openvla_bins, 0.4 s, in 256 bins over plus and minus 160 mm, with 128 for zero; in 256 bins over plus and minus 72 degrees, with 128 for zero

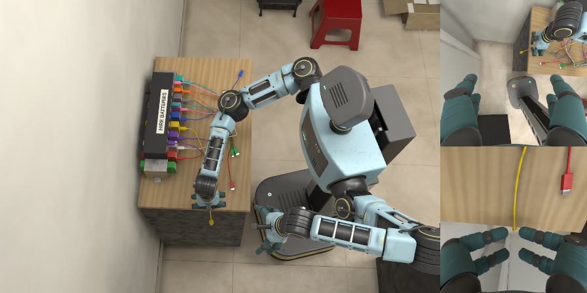R -43 222 1631, 2 40 92, 100 -7 1, 13, tips 19 -15 109, 19 15 109, -19 15 109, -19 -14 109. L 132 252 1286, -32 24 92, -1 -97 25, 112, tips 19 66 131, 19 -66 131, -19 -66 131, -19 66 131. Base. Camera 2435, -1 -40 -92

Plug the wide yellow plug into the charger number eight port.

128 124 167 127 128 129 30 128 128 128 128 128 128 128 128 128 128 128 128 128 128 128 128 128 128 255 128 128 128 128 128 128 128 128 128 128 128 128 128 128 128
